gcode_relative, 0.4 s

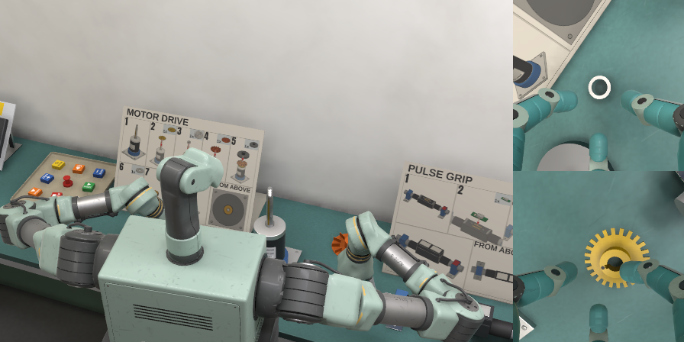R 402 -285 852, 16 9 -98, -98 -14 -17, 44, tips 0 -30 146, 26 15 147, -26 15 147. L 491 180 881, 48 -25 -84, -51 -86 -4, 44, tips 0 30 147, 26 -15 147, -26 -15 147. Base. Camera -916 -349 2258, 76 17 -62, 22 -98 -1

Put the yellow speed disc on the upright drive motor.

T1 G91 G1 X-1.9 Y-6.0 Z-27.2 A-2.6 B4.5 C-0.9 S43.5
T2 G91 G1 X-0.5 Y0.1 Z0.3 A0.0 B0.0 C0.0 S44.3
